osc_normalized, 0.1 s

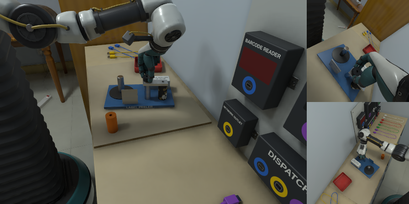R 557 -298 115, 0 0 -100, 2 100 0, 24, tips 14 26 124, 24 65 125, 6 65 125, -10 43 56, -22 42 51. Base. Camera 311 -850 443, 36 73 -59, 90 -43 1

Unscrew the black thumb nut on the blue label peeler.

[-0.002, 0.004, 0.001, 0.013, 0.005, -0.201, 0.41, -0.001, -0.017, 0.000, 0.001, 0.013, 0.000, 0.000, 0.018, 0.000, 0.000, 0.000, 0.000, 0.000, 0.000, 0.000, 0.000, 0.000, 0.000]
